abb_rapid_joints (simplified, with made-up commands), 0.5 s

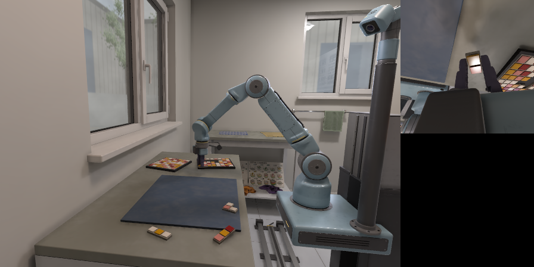R joints 8 32 -7 101 -9 55 -65, 558 -111 64, 0 0 -100, 55 -84 0, 23. Torso joints 465. Base. Camera 413 978 386, 14 -98 -15, -99 -14 1
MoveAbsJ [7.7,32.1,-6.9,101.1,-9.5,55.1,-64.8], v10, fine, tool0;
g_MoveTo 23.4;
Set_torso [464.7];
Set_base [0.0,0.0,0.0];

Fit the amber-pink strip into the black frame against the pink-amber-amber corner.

MoveAbsJ [19.1,38.3,-9.9,89.5,-9.4,62.3,-68.5], v300, fine, tool0;
g_MoveTo 17.7;
Set_base [0.0,-0.1,0.0];
